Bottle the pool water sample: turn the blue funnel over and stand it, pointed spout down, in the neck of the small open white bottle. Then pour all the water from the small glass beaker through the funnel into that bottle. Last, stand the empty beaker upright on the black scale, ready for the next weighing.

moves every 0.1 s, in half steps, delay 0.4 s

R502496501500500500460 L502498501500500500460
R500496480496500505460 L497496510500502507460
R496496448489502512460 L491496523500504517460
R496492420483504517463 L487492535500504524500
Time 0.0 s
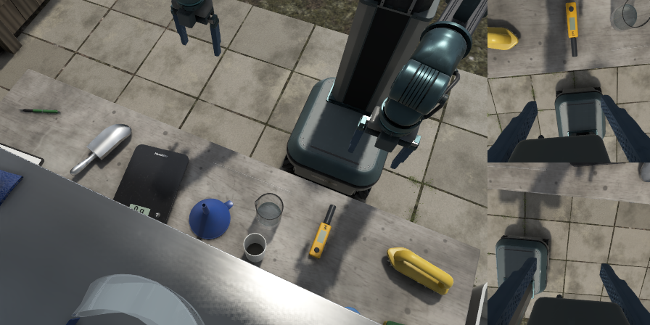C566 R464678410500600501410500543080e484615425 L558678333500600500410499543080e573615353

R496488403477504521500 L482488541499506532500
R501484394475504521500 L480482545497506535461
R506480393474504518500 L480478545497504535500
R510476395473504517500 L480474545497502535500
R514474396471504516500 L481468543494502535500
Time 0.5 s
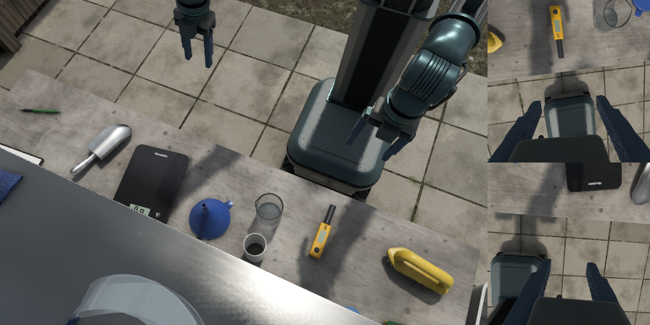C566 R463678396490599492411495545038e487615420 L555677339485599501412487546062e577615357

R522470399471504513500 L485464541494500535500
R526466400470502510500 L486460539495498534500
R531464404470502510500 L487456538495498534500
R533462410471502509500 L491454536494496532500
R531464424474500506500 L496456532494496528500
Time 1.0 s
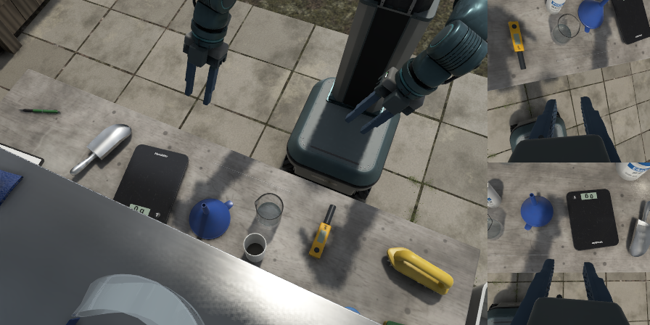C566 R464672366473591468414492550036e497615407 L549671350454589498422461549030e591615371

R527470443478498503500 L500462524495496521500
R518480466486500502500 L499474514497498515500
R508490489494500501500
hold
hold
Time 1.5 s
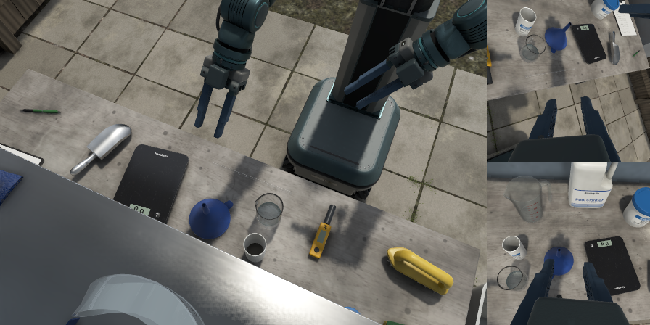C566 R472664341466577447415498553036e507615397 L547660359430571492435442549030e602615385

hold
hold
hold
R502496504 L502498504
hold
L502498504
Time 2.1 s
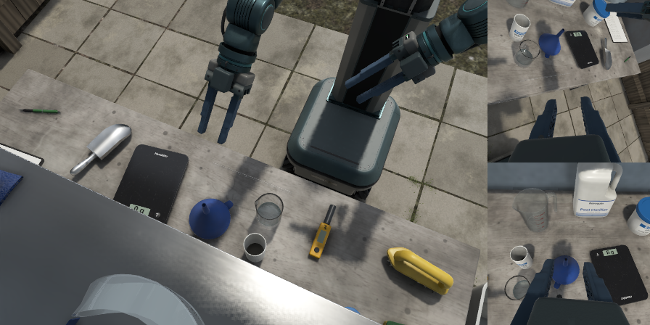C566 R474662338465575444415500552036e509615395 L546658360427568491437440550030e605615387

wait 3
R502502504 L502502504
R502510504e500514500 L502510504e502514501
R502520501e500522500 L502520501e500522500
R502528501e500532500 L502528501e500532500
R502536501e500538500 L502536501e500538500
R500544503e500542497 L502544501e497542500
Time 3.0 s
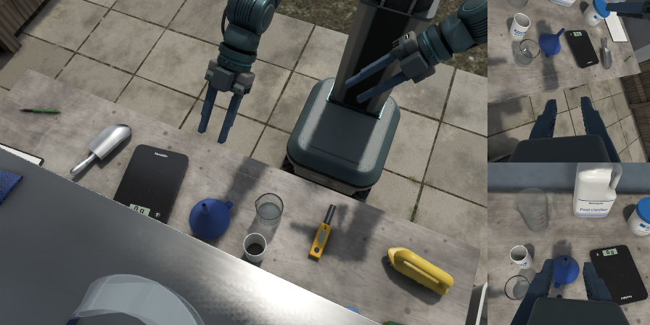C566 R474663339465575444415500552036e509615395 L547658361427568491437440550030e605615388

R500550503e496544495 L502552501e496544499
R502552501e496542495 L500552503e494542501
R502550501e498542496 L502550504e497542500
R503546502e500542500 L503546502e499542502
R502548504e500542500 L502548501e499542502
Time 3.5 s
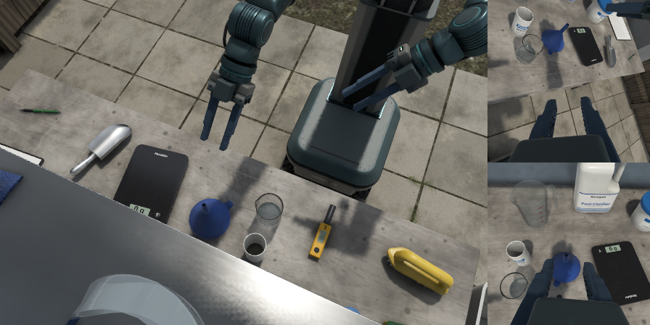C566 R474672339465575444415500552036e509625395 L547668361428568491437440550030e605625388

R500546503e498542499 L502548501e497542500
R500546503e498542499 L500548503e499542502
R502546501e501542498 L502546504e499542502
R502546501e500542497 L503546502e500542500
R502546501e501542498 L502546501e500542500
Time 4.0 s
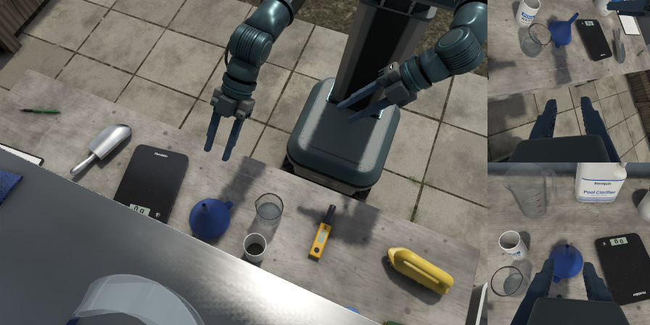C566 R474685339466576445415500552036e509637395 L547681361429569491436441549030e604637387

R500546503e500542500 L502546501e498542499
R500546503e500542500 L502546501e500542500
R502548501e501542498 L502548501e497542500
R503546502e501542498 L500546503e499542502
R503546502e500542500 L500546503e499542502
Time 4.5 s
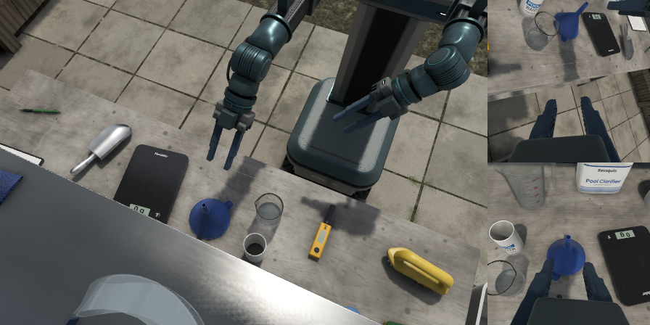C566 R474698339466576445415500553036e509650395 L547693361429569491436441549030e604650388

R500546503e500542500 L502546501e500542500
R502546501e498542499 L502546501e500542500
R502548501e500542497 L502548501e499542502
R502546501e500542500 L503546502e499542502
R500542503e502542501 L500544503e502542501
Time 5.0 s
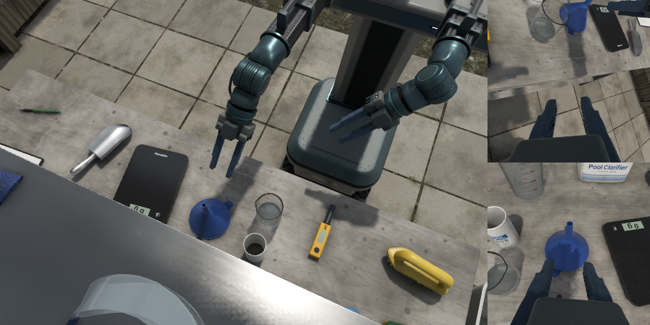C566 R474710339466576445415500552036e509662395 L547706361429569491436441549030e604662388

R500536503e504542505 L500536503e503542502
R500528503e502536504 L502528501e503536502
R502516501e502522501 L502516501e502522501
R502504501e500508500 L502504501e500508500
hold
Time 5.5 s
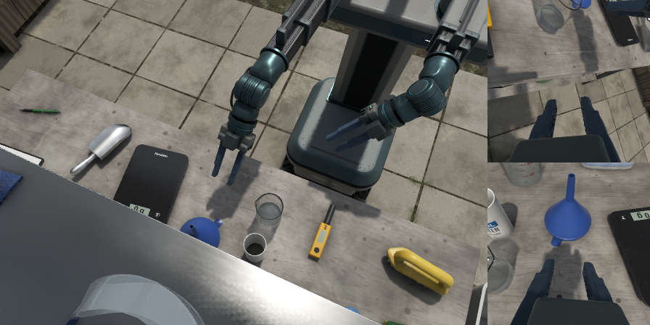C566 R474722339466576445415500552036e509675395 L547718361428569491436441549030e604675388

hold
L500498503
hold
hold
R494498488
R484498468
